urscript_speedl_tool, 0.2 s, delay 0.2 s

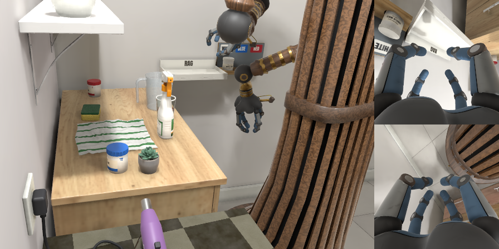R 346 630 1478, 27 95 13, -84 30 -46, 33, tips 0 -27 179, 26 0 179, 0 26 179, -26 0 179. L 164 275 1602, -49 73 48, 8 58 -81, 74, tips 0 47 178, 47 0 179, 0 -46 179, -47 0 179. Base. Camera 1319, 2 39 92, 100 -6 0

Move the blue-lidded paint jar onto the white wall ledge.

speedl(in_tool([0.000, 0.000, 0.000, 0.00, 0.00, 0.00]), a=5) # right
rq_move(212) # right
set_thumb([0.000, 0.000, 0.000]) # right
set_index([0.000, 0.000, 0.000]) # right
set_middle([0.000, 0.000, 0.000]) # right
set_ring([0.000, 0.000, 0.000]) # right
speedl(in_tool([-0.201, 0.083, -0.026, -0.05, -0.36, -0.66]), a=5) # left
rq_move(159) # left
set_thumb([0.000, 0.000, 0.000]) # left
set_index([0.000, 0.000, 0.000]) # left
set_middle([0.000, 0.000, 0.000]) # left
set_ring([0.000, 0.000, 0.000]) # left
set_base([0.000, 0.000, 0.00])
